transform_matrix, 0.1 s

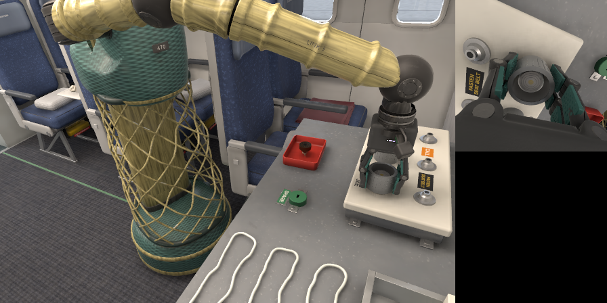R 959 97 90, 0 0 -100, -90 -44 0, 53. Camera 1183 -465 553, -68 48 -56, 62 78 -10
matrix: 0.438 -0.899 0.001 0.959 -0.899 -0.438 -0.001 0.097 0.001 0.000 -1.000 0.090; gripper: 0.053

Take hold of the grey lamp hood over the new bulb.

matrix: -0.010 -1.000 0.009 0.959 -1.000 0.010 -0.002 0.098 0.002 -0.009 -1.000 0.090; gripper: 0.043
